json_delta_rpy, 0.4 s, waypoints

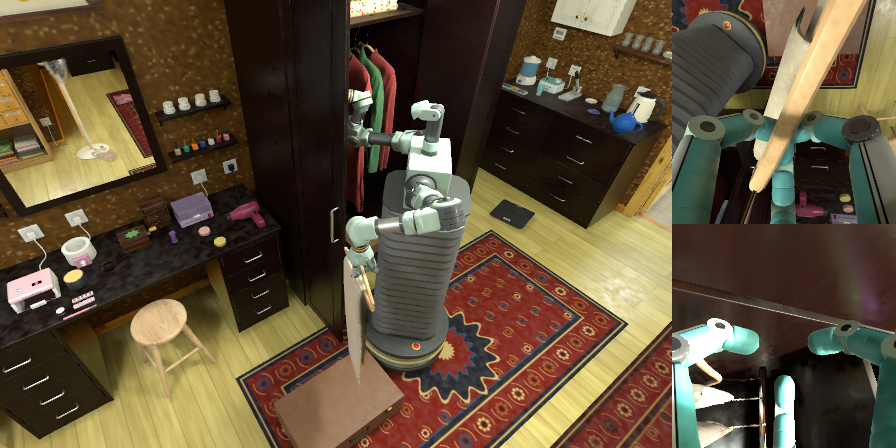R 557 -166 1577, 91 27 30, -24 -24 94, 44, tips 0 -30 133, 26 15 133, -26 15 133. L 236 513 1179, -4 -12 -99, 31 94 -13, 0, tips 0 5 133, 5 -4 133, -5 -4 132. Camera 149 1477 2275, 14 -73 -67, -98 -18 0

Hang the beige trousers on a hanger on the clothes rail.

{"right": {"position": {"x": -74.5, "y": 92.8, "z": -47.1}, "rotation": {"roll": -21.8, "pitch": -6.5, "yaw": 24.1}, "thumb": {"thumb_x": 0.0, "thumb_y": 0.2, "thumb_z": 0.6}, "index": {"index_x": 0.2, "index_y": 0.1, "index_z": 0.1}, "middle": {"middle_x": 0.3, "middle_y": 0.0, "middle_z": 0.5}}, "left": {"position": {"x": 6.7, "y": -45.7, "z": 68.8}, "rotation": {"roll": -2.0, "pitch": -0.9, "yaw": -5.1}, "thumb": {"thumb_x": 0.0, "thumb_y": 0.4, "thumb_z": -1.9}, "index": {"index_x": -1.9, "index_y": 0.1, "index_z": -1.9}, "middle": {"middle_x": 1.9, "middle_y": 0.1, "middle_z": -2.0}}}
